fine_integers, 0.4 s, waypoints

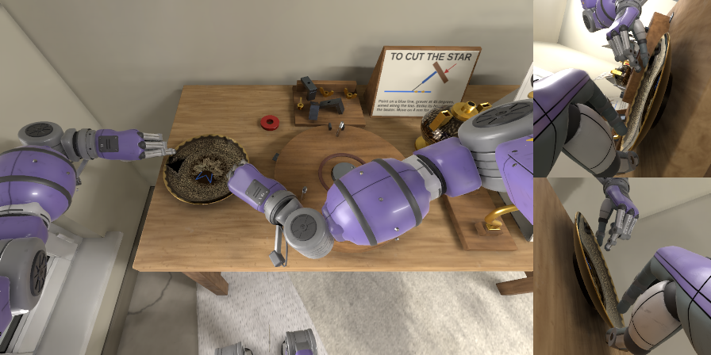R 447 -15 42, 74 -1 -68, 44 76 47, 11, tips 15 28 125, 15 65 125, 7 44 74, -10 40 66. L 553 166 43, 38 -64 -67, 44 76 -47, 11, tips 15 -28 124, 15 -65 125, 6 -44 74, -10 -40 66. Base. Head -10 58. Camera 150 -12 509, 52 -9 -85, -18 -98 0
44655,-1502,4180,8067,21944,3415,1066,1508,2847,12451,1501,6471,12516,657,4355,7404,-998,4041,6593,55310,16604,4274,4224,24335,-8294,1130,1479,-2815,12398,1507,-6519,12515,632,-4373,7437,-1004,-4013,6631,0,0,0,-1761,10125

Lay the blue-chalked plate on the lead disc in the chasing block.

45262,-704,2886,8071,21940,3416,1094,1517,2833,12454,1481,6517,12522,645,4364,7349,-997,4040,6602,54826,15782,2908,4234,24347,-8261,1152,1469,-2805,12399,1461,-6548,12512,618,-4355,7379,-1003,-4012,6581,-9,-22,0,-1763,10109
